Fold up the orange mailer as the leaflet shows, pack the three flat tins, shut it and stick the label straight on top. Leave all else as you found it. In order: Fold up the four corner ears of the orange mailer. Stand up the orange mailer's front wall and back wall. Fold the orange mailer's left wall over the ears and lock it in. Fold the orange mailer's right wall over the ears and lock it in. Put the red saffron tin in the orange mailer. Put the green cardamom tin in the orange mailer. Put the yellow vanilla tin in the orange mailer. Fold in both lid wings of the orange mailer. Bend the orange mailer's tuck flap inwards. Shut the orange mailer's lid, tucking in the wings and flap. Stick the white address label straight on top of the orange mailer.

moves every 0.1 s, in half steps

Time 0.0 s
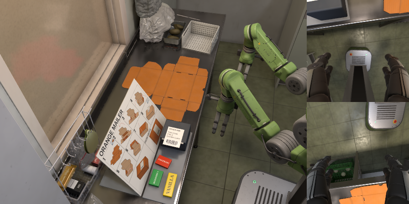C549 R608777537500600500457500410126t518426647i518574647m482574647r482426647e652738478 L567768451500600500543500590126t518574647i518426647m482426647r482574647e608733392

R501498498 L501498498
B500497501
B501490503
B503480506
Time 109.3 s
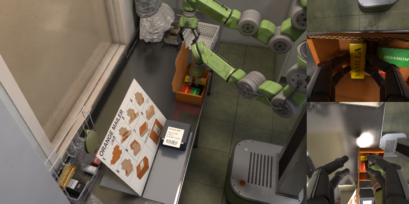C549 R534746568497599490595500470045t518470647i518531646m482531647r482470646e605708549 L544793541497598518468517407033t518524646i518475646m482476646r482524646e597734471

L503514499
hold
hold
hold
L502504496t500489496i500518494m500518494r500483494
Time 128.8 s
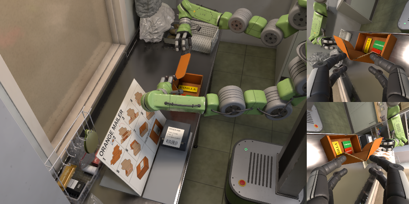C549 R528753554491551414461419456055t519464646i518535646m482536646r482464647e600716566 L512753490534550580513581443055t518536647i518465647m482465647r482536647e568721437

hold
R505498498 L505498498
L505498498
hold
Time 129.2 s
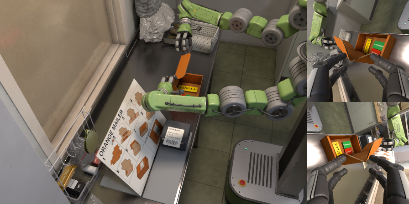C549 R528753554491551414461419456055t519464646i518535646m482536646r482464647e600716566 L512752490534550580513581443055t518536647i518465647m482465647r482536647e569721437

hold
hold
R501498481502500501500 L509498521495502502500
R499500465506498500500 L516498541490504504500
R499500461509498499500 L520500551487504505500
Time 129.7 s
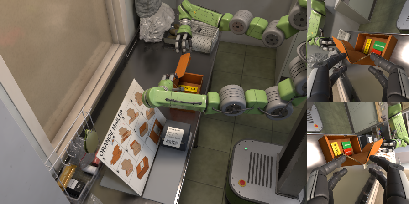C549 R528753550491552415462420454055t519464646i518535646m482536646r482464647e600718564 L513752494534554577511579440056t518536647i518465647m482465647r482536647e570721439

R498498462510498497500 L519500549487504505500
R497498460510498497500 L513498531t500499500
R497498460512498498500 L508498512495502502500
R504502465526494500500 L511504505480506511500i500499500
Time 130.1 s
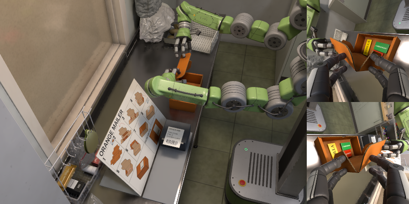C549 R527753543493559420461424447056t519463646i518535646m482536646r482463646e601719558 L516753501534560572507575434057t518538647i518464647m482465647r482536647e571721444

R510506470544488498500 L518506509464512520500t500498500
R512508477546488499500 L521508511459512520500t500497500
R509508482539490499500i500501501 L520508510464508520500
R509510484535492499500t499502500r500502500e502490464 L515510510466506519500
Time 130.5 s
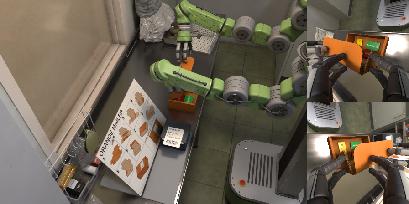C549 R529755539499581441465444425058t519463647i518537646m482536646r482462646e601718550 L519755502529581552493556417057t518537647i518463647m482465647r482537646e574719450

R511512483533494503500i500499501m500499500e511498463 L516510509471506518500t500497499r500499500
R526518485527498519500t500505499i500492499m500493499r500507499e548542466 L530516501486504529500i500501500r500498500e511502515
R541524484520500536500t500507499i500489499m500491499r500510499 L544524492502502542500
R552528484515500547500m500492499 L555526488511500552500r500497500
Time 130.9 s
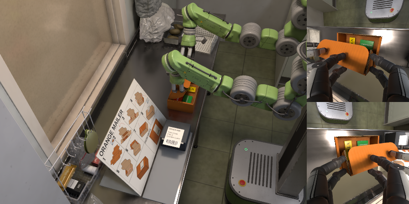C549 R533758537489590457473456414057t518464646i518537646m482532646r482463646e611726543 L523758502512590542481544412057t519536646i518463647m482464647r482538647e586724450

R554532485515500554500t500506499r500510499 L557530487513500553500t500497500r500497500
R548538487515500554500 L549534490515502554500r500496500
R543542489514500551500t500502500i500493499m500499500r500508499 L543540489513502553500
R529530492511498537500t500501500i500495499m500501500r500506499 L529528492508502538500r500495500
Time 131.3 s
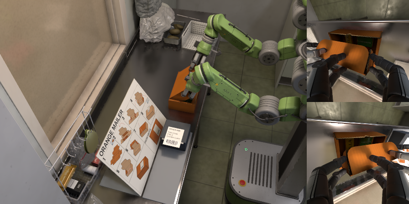C549 R542765534455583466489458410053t518466646i518536646m482530646r482463647e637747536 L533765499477583551464541416056t519536647i518463647m482464647r482538647e612745442

Rt500499500i500496499m500502500r500505499 L514510497504502517500
Ri500497500r500504500 L502502501
Ri500497500m500503500r500503500 Li500501500m500501499r500495499
Ri500498500 Lr500494499
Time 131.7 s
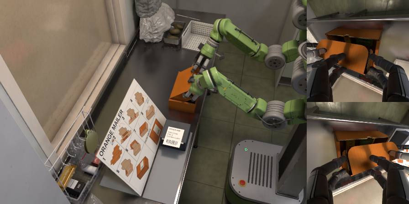C549 R543767534449580468493459409056t518464646i518536646m482531646r482462647e641750534 L534767499472580552461541417057t519536647i518463647m482464647r482538647e617748440

hold
R504502495501500503500 L506498502500500504500i500502500
R501504492503502508500t500501500 L507502505501500509500r500494499
R502510490510504513500m500500501 L508508507498498516500t499497499r500493499
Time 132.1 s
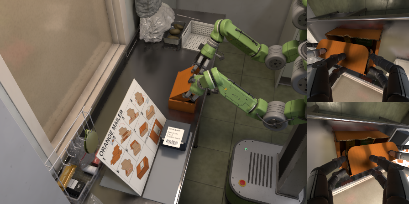C549 R543767533447579469493460409055t518464646i518535646m482533646r482461647e643751534 L534767499470579553460540417056t519536647i518464646m482465646r482538647e618748439

R505518489516506513500t500502500i500498501m500498500r499507499 L510516506492494520500
R506516490515508510500t500505500i499497501m500496500r499512499 L511514505491494518500m500499501r500491499
Rt500507499i499496500m500494499r499515498 Lr500490499
R500504496503502503500r499514498
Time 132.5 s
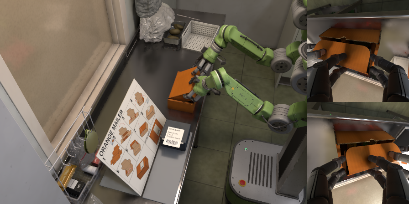C549 R544769532441578478492468406052t518464647i518533646m482532646r482459647e649754531 L535769499459578548460532414054t518536646i518465646m482465646r482539647e624751438

Rt500504499i499498500m500497499r499511498 Lt500497500r500489498
Rt500501500i499500501m500499500r499509499 Li500499500m500498501r500488498
Ri499501501m500500501r499508499 L503498503499500502500t501498500
Rt501500500i499502501m500501501r500507499 Lr500487498
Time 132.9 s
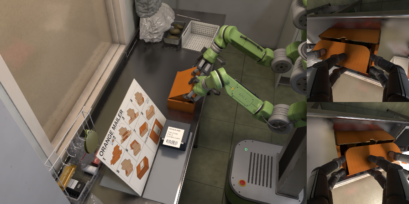C549 R544770532440577478492468406052t518464647i518532646m482531646r482459647e649754531 L535770499459578548460532414054t518535646i518465646m482465647r482539647e624751438

hold
Rt500501500
Rm500502500r500507499 Lr500486497
Rt500501500i500503501r500506499 Lt500499500i500499500
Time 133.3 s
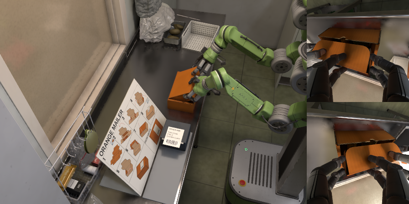C549 R544770532440577478492468406053t519463647i518532646m482531646r482459647e649754531 L535770499459578548460532414054t519535646i518465646m482464647r482539647e624751438

R500500494r500507499 L505498509r500485497
R499500491t500502500i500502501m500501500r500508499 L505498513m500498500
Rt500504499i500500501m500499500r500511499 L506498511r500485497
R499502493504502500500t500508499i500495500m500494500r500521498 L505500509497500503500i500498501r500484497
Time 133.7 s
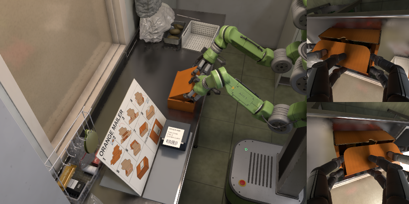C549 R544770532440577479492468406055t519462647i518533646m482531646r482455647e649754531 L535770500459578548460532414054t519535646i518465646m482465646r482539647e624751438

R497506490510506502500t500511498i500491498m500490498r500526496 L505502509493496508500m500497501r500483497
R497508490513508505500m500491498r500522497 L505504509489494511500
R499506493511504505500t500509499i500492500m500493499r500521498 L505502509493496508500t499498500r500481497
Lr500481496
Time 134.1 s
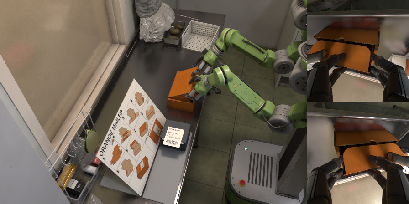C549 R543770532438577486489474404054t518462647i518532645m482529645r482455647e651755531 L535770501453578542462525411056t519537647i518465646m482464647r482540647e625752438

Rt500511498i500492500r500523497 L504500506499500502500r500480496
R499500493503502499500t500513498i500490499m500492499r500527496 Lr500479496
Rr500526496 Li500497501
L504498506r500478495
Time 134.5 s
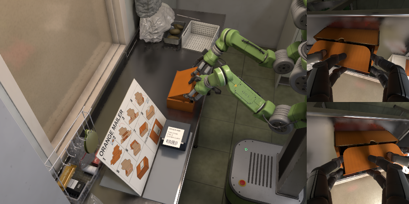C549 R543771532438577486489474404054t518462647i518532645m482529645r482454647e651755531 L535771501453578542462525411056t518537647i518465647m482464647r482539647e625752437

R500502494504502502500 L504500506498500504500
R500508494504502506500 L507506505500500506500t500497500r500477495
R503512493505500509500 L509510504503500510500t500497499m500497500r500477494
R506512491507502509500 L511512505502500512500r500476494
